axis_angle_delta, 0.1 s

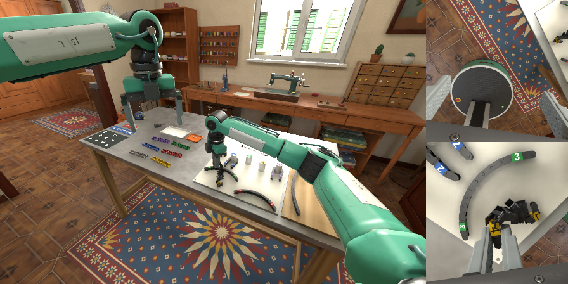R 682 -249 911, 1 0 -100, -100 -2 -1, 11. L 574 -31 1192, 0 0 -100, 0 -100 0, 110. Camera 131 -24 1387, 80 -30 -52, -35 -94 0

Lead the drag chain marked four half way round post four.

right position: -2.6 0.3 3.4; rotation: 0.01 0.02 1.00 18.5; gripper: 0.0
left position: 0.0 0.0 0.0; rotation: 0.92 0.32 0.24 0.1
